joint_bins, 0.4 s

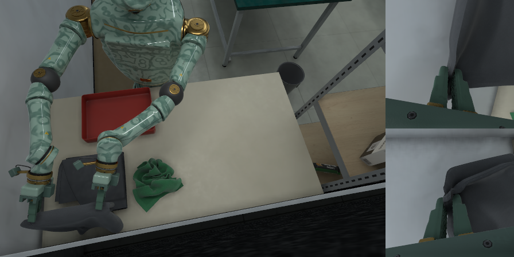R joints 103 14 -90 37 -143 49 -66, 853 -229 304, 87 -11 -47, -48 -13 -86, 10. L joints 98 -8 -73 36 49 -59 -15, 800 -28 303, 87 -11 -47, -48 -12 -87, 7. Torso joints 272. Base. Camera 834 239 1136, -38 2 -93, -8 100 6

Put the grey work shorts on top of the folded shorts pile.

129 138 123 148 129 143 126 13 123 134 132 146 135 111 137 15 128 128 128 128
